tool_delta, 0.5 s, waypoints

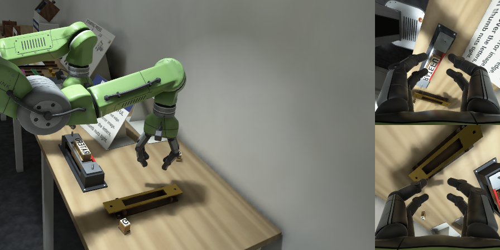R -3 489 765, 0 100 0, -100 0 1, 39, tips 18 -28 147, 18 28 147, -18 28 146, -18 -28 147. L -267 469 893, -1 100 0, 53 1 85, 40, tips 18 28 146, 18 -28 147, -18 -28 147, -18 28 147. Base. Camera 600, 8 43 90, 98 -18 0

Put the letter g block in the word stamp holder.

R500500500t500500500i500500500m500500500r500500500 L500500500499500502499t500500500i500500500m500500500r500500500 B503562404
